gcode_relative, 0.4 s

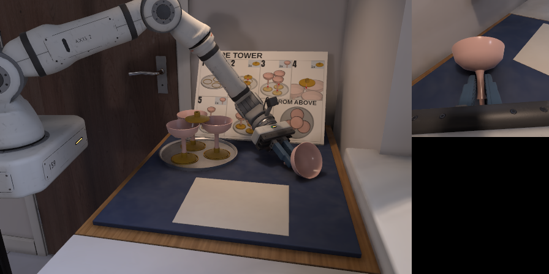R 755 88 34, 49 -73 -48, -83 -55 -1, 15. Camera 582 -761 422, -6 93 -35, 100 6 -2

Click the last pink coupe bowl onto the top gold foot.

G91 G1 X0.0 Y1.1 Z0.1 A2.1 B1.7 C0.1 S23.9
